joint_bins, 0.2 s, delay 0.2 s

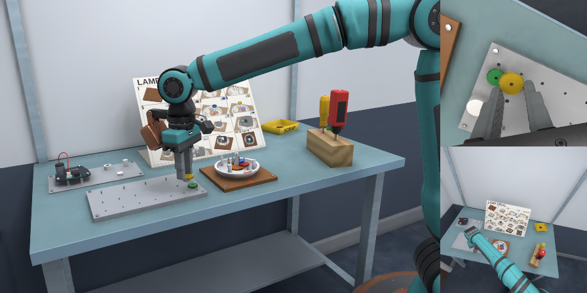R joints -7 7 101 0 71 15, 713 77 65, 0 0 -100, 15 99 0, 25. Base. Camera 369 840 410, 29 -90 -32, -95 -30 -3

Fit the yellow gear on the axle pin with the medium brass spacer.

142 121 131 129 131 86 1 128 128 128
